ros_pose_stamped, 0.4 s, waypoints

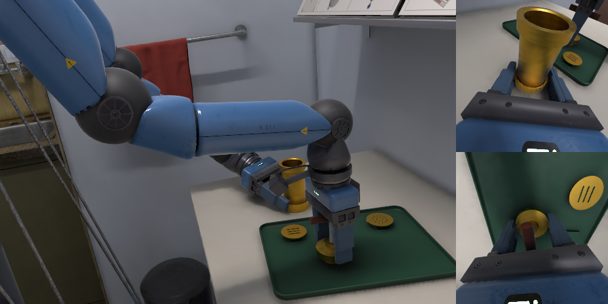R 543 -171 830, 0 0 -100, -7 100 0, 58. L 548 35 822, 48 -81 -34, -86 -51 0, 59. Base. Camera 290 -717 1245, 15 92 -35, 97 -21 -13
right_pose: {position: {x: 0.5425, y: -0.1711, z: 0.8296}, orientation: {x: -0.034, y: 0.999, z: -0.002, w: 0.001}}
right_gripper: {position: 0.0576}
left_pose: {position: {x: 0.5482, y: 0.0351, z: 0.8225}, orientation: {x: 0.712, y: -0.405, z: 0.500, w: 0.281}}
left_gripper: {position: 0.0590}
base: {forward: 0.0000, left: 0.0000, turn_left: 0.000}

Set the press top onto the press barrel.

right_pose: {position: {x: 0.5427, y: -0.1711, z: 0.8457}, orientation: {x: -0.067, y: 0.998, z: -0.002, w: 0.001}}
right_gripper: {position: 0.0463}
left_pose: {position: {x: 0.5481, y: 0.0350, z: 0.8231}, orientation: {x: 0.711, y: -0.405, z: 0.501, w: 0.282}}
left_gripper: {position: 0.0491}
